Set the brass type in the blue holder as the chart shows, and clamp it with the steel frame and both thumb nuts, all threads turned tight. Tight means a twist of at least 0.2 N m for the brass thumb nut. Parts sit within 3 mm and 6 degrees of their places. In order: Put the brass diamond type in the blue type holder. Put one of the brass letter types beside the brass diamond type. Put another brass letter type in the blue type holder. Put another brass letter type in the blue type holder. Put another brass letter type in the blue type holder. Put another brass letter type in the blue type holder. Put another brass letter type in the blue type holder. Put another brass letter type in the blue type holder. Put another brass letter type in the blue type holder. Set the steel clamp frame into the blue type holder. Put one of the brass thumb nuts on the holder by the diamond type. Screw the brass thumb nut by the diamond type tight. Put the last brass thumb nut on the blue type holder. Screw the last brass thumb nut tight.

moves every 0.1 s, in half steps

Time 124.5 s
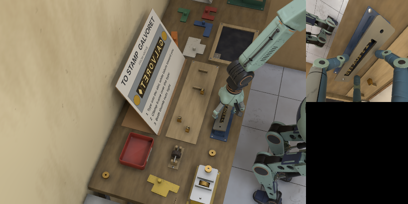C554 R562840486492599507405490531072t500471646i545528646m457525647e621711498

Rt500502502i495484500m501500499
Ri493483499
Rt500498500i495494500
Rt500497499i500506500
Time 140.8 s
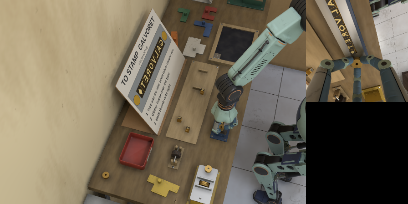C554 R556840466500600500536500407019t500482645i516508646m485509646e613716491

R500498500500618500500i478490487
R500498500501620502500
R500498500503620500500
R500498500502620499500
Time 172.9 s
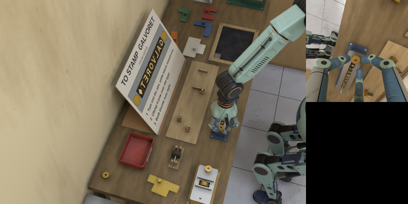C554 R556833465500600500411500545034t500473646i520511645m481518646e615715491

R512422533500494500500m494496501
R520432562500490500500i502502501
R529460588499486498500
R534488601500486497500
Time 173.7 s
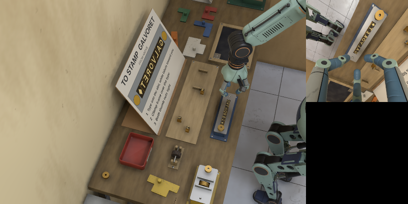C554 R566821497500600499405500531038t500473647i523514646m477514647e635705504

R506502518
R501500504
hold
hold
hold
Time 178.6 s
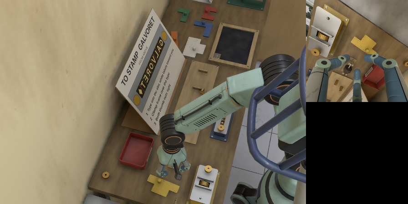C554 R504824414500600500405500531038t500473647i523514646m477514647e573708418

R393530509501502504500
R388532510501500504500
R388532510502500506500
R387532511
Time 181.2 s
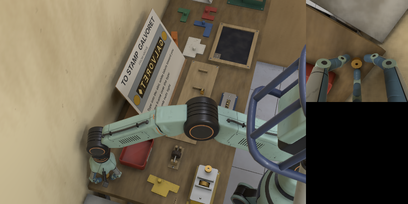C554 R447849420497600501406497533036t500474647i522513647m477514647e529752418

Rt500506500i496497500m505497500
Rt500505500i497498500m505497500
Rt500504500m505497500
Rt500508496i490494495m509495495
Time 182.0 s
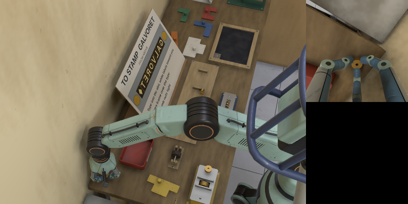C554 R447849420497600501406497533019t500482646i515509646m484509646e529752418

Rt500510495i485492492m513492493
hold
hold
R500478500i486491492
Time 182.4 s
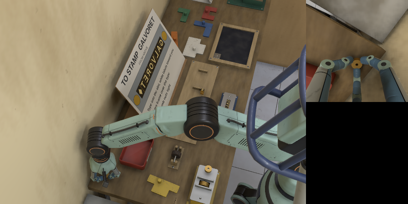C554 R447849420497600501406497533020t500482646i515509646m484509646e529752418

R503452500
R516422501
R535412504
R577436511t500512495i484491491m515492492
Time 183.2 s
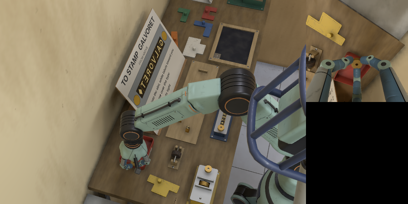C554 R478831424496600501405496532019t500482646i515508646m484509646e553722421

R637500531500472497500i480488487m518489489
R633498547500458497500i481489488m518490490
R624498561499446496500t500514493i482489489m517490490
R614500578501436494500
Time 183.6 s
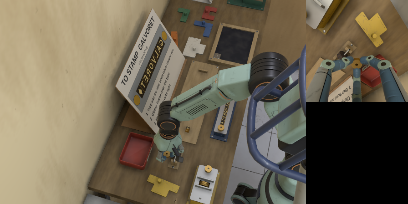C554 R506831434497600500400497503019t500482646i514508646m484509646e572710424

R603500591502432496500m517491491
R596500601500426497500
R591500604500422497500i483489490
R589500608502420496500
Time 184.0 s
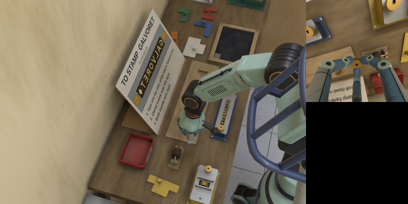C554 R527831455497600499413497451019t500482646i514508646m484509646e582706427

R589500608503418498500
R586500608502422499500
R587500610502424496500
R587500610502428496500
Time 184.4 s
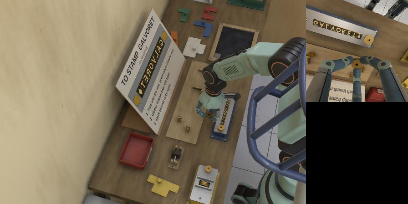C554 R544831475498600499449498414019t500482646i515508646m484509646e586706432

R586500608502434499500
R585502606502444499500
R578506597503454498500
R555518569503468498500
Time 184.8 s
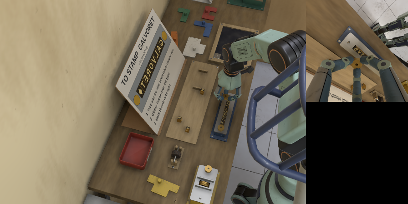C554 R565832500499600499496499400019t500482646i515508646m484509646e588709442

R530528538502482499500
R512520516502492499500
Rt500511495i485491492m513492493
Rt500509496i488493493m510494495
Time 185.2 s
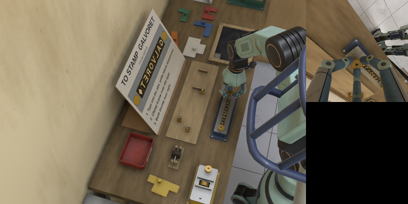C554 R569836505500600500504500400019t500482646i515508646m484509646e587711447

hold
R498502501
R501504504m511494495
R502506506
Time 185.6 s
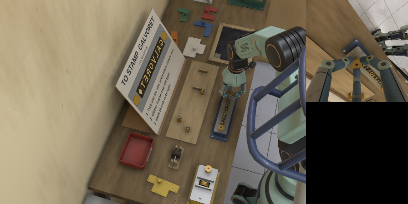C554 R569836505500600500504500400020t500482646i514508646m483509646e587711448

R503506508
R501506509i488492493m512493494
R500506507
R501508504
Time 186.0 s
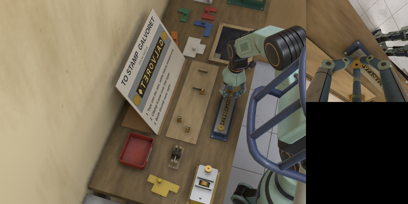C554 R569838507500600500504500400020t500482646i514508646m483509646e587712449

R502510503
R501510502
R500510500500498500500
R500508500
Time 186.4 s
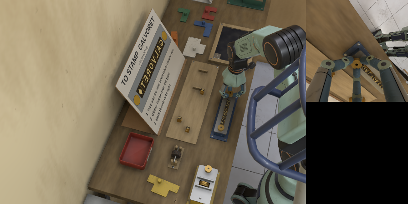C554 R570840508500600500504500400020t500482646i514508646m483509646e586713451

R500506500
Rt500510495i487491492m513493493
Rt500512494i485490491m515492492
Rt500514493i483489490m517491491
R500502500500508500500t500510496i487491493m513494494
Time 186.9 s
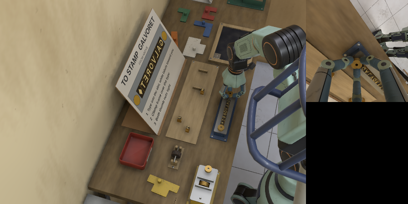C554 R570840508500600500505500400019t500482646i514508646m483509646e586713451

R500500500500548500500t500511495i486490492m514493493
R498500501500588500500m514492493
R498500501500608497500t500513494i483490490m515490492
R498500501500612497500t500514493i481489489m517489491
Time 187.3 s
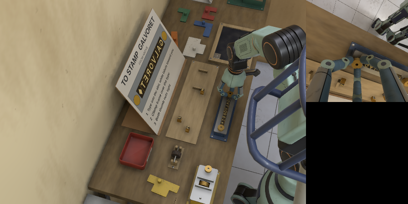C554 R569840507500600500452500412020t500482646i515508646m484510646e586713451

R498500501502612499500t500515493i480489488m517489490
R498500501500612500500
R498500501500612500500i480490488m516489491
R498498501502612499500
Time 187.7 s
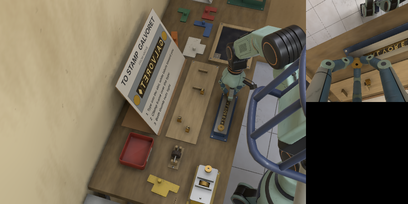C554 R569840507500600500405500467019t500482646i515507646m485510646e586713452

R498498501502612499500
R500500503502610499500t500514493i481490489m515490491
R501500502500612500500
R501498502500612500500
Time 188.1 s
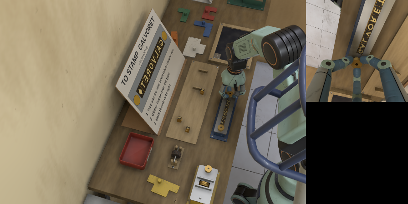C554 R569840507500600500418500557019t500482646i515507646m484509646e586713451

R501498502502612499500
R500500500502610499500i481491489m514490492
R500498500502612499500
R500498500500612500500
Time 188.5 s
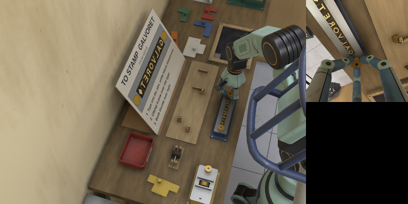C554 R569840508500600500477500597019t500482646i515508646m484509646e586713451

R500500500500612500500
R502498499502612499500
R502498499502612499500
R502500499502612499500
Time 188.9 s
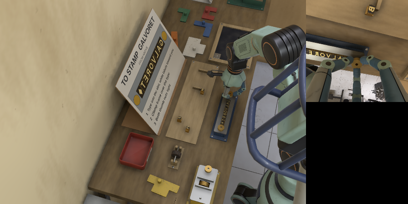C554 R569840508500600500566500575019t500482646i515508646m484509646e586713451

R502498499500612500500
R499498498500612500500
R499498498502612499500
R499498498502612499500
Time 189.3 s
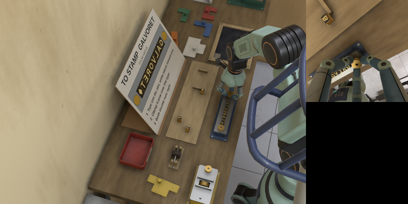C554 R569840508500600500600500502019t500482646i515508646m484509646e586713451

R499498498500612500500
R499498498500610500500
R499498498502612499500
R499498498502604499500
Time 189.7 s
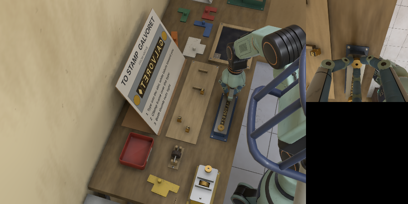C554 R569840508500600500568500427019t500482646i515508646m484509646e586713451

R497498500500564500500
R497498500500524500500
hold
hold
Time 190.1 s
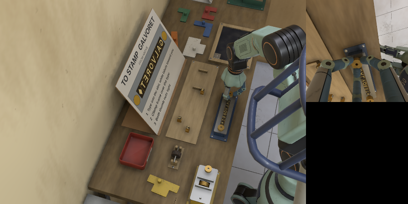C554 R569840508500600500543500410019t500482646i515508646m484509646e586713451

R500500500500500500500
hold
Ri482489489m516490491
hold
Rt500512494i485491491m514492492
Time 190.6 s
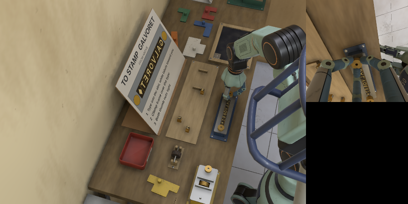C554 R569840508500600500543500410019t500482646i515508646m484509646e586713451

R497498500500488500500t500505498i493496497m506496497
R497498500500474500500t500499500i500501500m499500500
R497498500500442500500t500497500i502501500m497501500
R498500501498406501500t500496500i503502500m496502500
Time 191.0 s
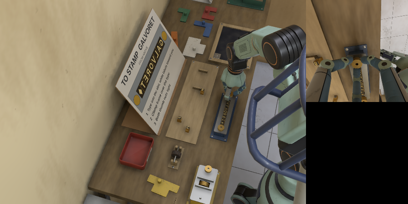C554 R569840508500600500562500422023t500480646i516510647m482509646e586713451

R500500500498386501500
R500500500498382501500m499501500
R500500500498380501500t500499500i502501500m500501500
R500500500498382501500t500499500i502501500m500501500
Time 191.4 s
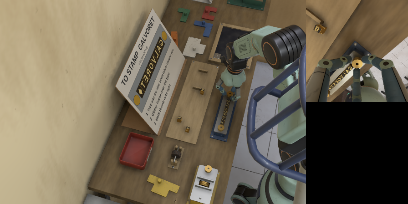C554 R569840508500600500600500497029t500477646i519511646m480511646e586713452

R500500500501382502500t500499500i502501500
R500500500501382502500
R500500500498382501500t500499500i501500500
R500500500498382501500m499500500
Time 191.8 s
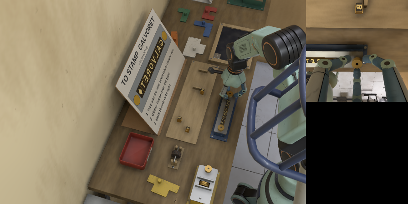C554 R569840508500600500565500576031t500476646i520512646m480512646e586713451

R500500500498380501500
R500500500500380500500
R500500500500384500500
R500500500498384501500
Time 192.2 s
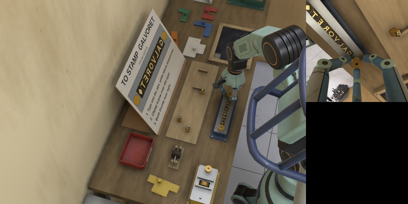C554 R569840508500600500482500598032t500476646i521512646m479512646e586713451

R500500500498382501500
R500500500500380500500
R500500500500380500500
R500500500498382501500
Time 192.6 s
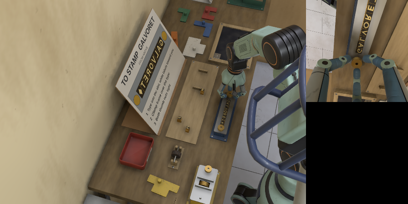C554 R569840508500600500412500548032t500476646i521512646m479512646e586713451

R500500500498382501500
R500500500500382500500
R500500500500380500500
R500500500500382500500
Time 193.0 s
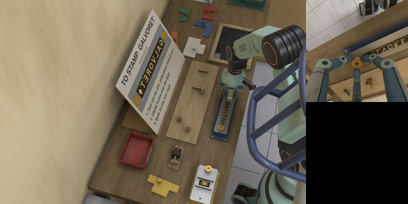C554 R569840508500600500408500462032t500476646i521512646m479512646e586713451

R500500500498382501500
R500500500498382501500
R500500500500382500500
R500500500500386500500
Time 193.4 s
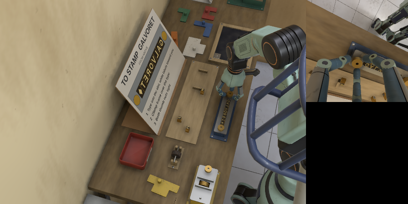C554 R569840508500600500472500404032t500476646i521512646m479512646e586713451

R500500500500422500500
R500500500500468500500
hold
hold
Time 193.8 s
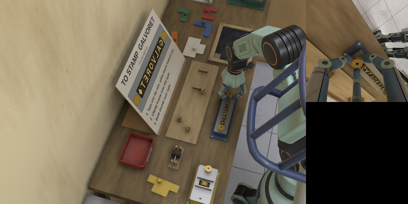C554 R569840508501600500507500400032t500476646i521512646m479512646e586713451

R500500500500508500500t500504500i496498500m504498500
R500500500500524500500
R501500502500560500500t500504500i496498500
R501500502500598500500i499499500
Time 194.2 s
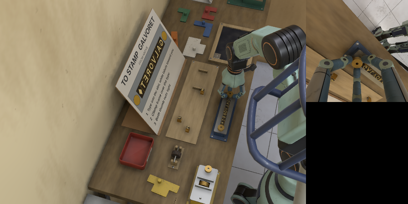C554 R569840508500600500485500401025t500480646i518510647m482510646e586713451

R500500500502616499500t500505498i492496496m507496497
R500500500502620499500t500513494i482490490m517490491
R500500500502618499500t500520490i474485483m525486484
R500500500500620500500i475487484m523486484
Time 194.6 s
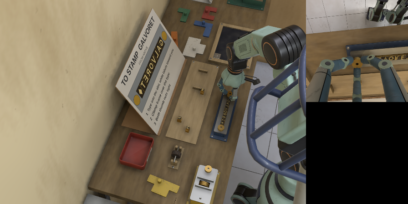C554 R569840508500600500414500449019t500482645i516508646m485509645e586713451

R500498500500618500500t500517491i476488485m522487485
R500498500502620499500t500516491i477489486m520487486
R500498500502618499500i478489486m520488487
R500498500500618500500t500515492i478489487m519488488
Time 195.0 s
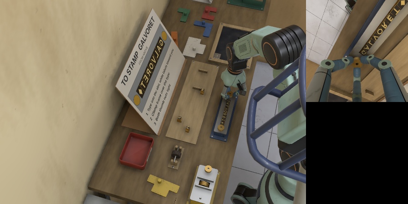C554 R569840508500600500407500535019t500482645i516508645m485509645e586713451

R500498500500618500500i479489487
R500498500502620499500i478489487
R500498500502616499500
R498498501500620500500
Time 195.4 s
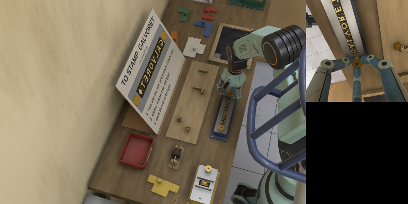C554 R569840508500600500468500595019t500482645i516508645m485509645e586713451

R498498501500620500500
R500498500502620499500
R500498500502618499500
R500498500502618499500
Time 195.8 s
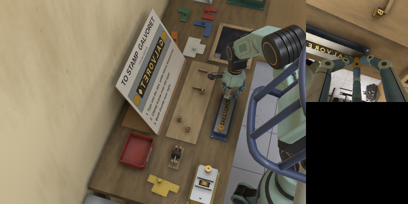C554 R569840508500600500544500590019t500482645i515508645m484508645e586713452

R500498500502620499500
R500498500502620499500
R500498500500620500500
R500498500500620500500
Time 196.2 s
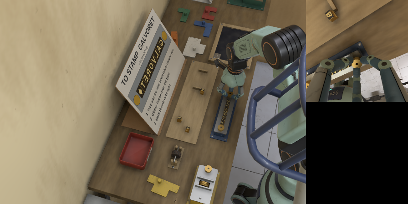C554 R569840508500600500599500511019t500482645i515508645m484508645e586713452

R498498501502618499500
R498498501502616499500t500516492i480489488m520488487
R500498500502620499500
R500498500502612499500
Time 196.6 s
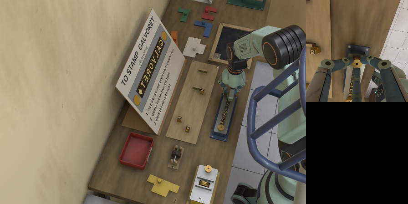C554 R569840508500600500571500429019t500482645i515508646m484509645e586713451

R500498500500568500500
R500498500500524500500
hold
hold
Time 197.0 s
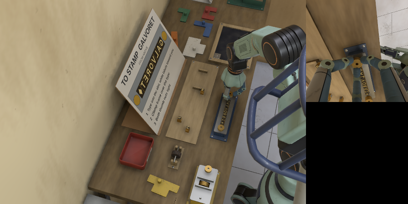C554 R569840508500600500546500411019t500482645i515508646m485509645e586713451

R498498501500500500500
hold
R500498500500494500500t500508496i489494494m510494494
R500498500500482500500t500499500i499500500m500499500
R500498500500454500500t500498500i502501500m498501500
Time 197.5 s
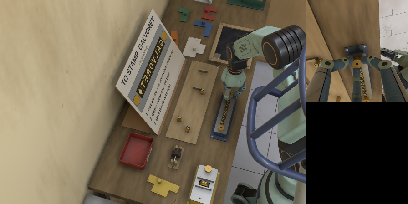C554 R569840508500600500551500414021t500482645i516509646m483509646e586713451

R500498500498416501500t500497500i503501500m498502500
R500500500498392501500
R500500500500386500500
R500500500500382500500
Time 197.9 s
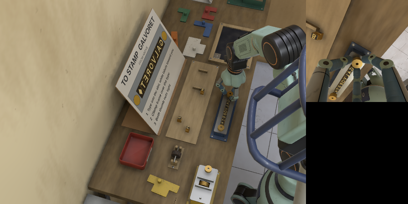C554 R569840508500600500598500481026t500479645i519510646m481510646e586713451

R500500500498382501500t500499500i501501500m499501500
R500500500498382501500
R500500500498382501500t500498501i502501501m498501501
R500500500498384501500t500498501
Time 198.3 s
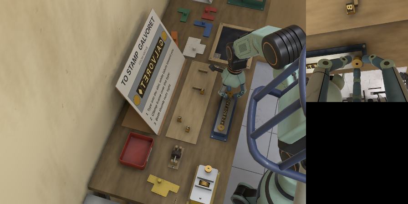C554 R569840508500600500577500564029t500478646i520511646m480511646e586713451

R500500500498384501500
R500500500498382501500i501501500
R500500500500382500500
R500500500501382502500
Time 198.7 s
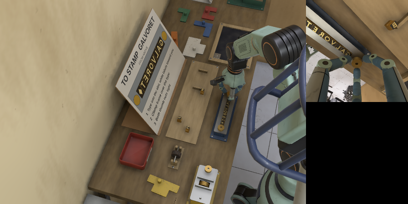C554 R569840508500600500499500600031t500477646i521512647m480512647e586713451

R500500500498382501500t500499500
R500500500498382501500
R500502500498382501500
R500500500500382500500m499501500
